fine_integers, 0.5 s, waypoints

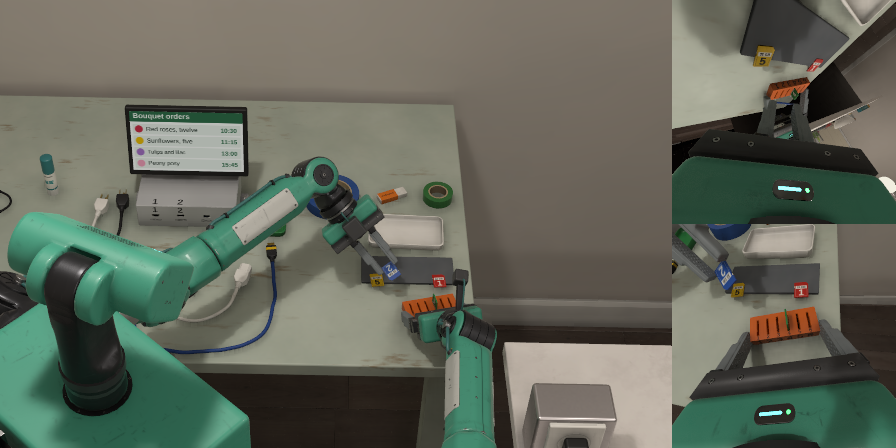R 794 34 20, 45 66 -61, 83 -56 0, 99. L 782 149 81, 15 -72 -67, 79 -33 52, 23. Camera -359 -728 1604, 53 47 -70, 67 -74 2
79422,3420,1975,-22034,-11635,-10898,9900,78241,14928,8148,20525,11029,-2948,2287

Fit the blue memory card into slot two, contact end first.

79418,3417,1935,-22045,-11629,-10902,8935,78138,13012,8926,23100,7629,-997,11
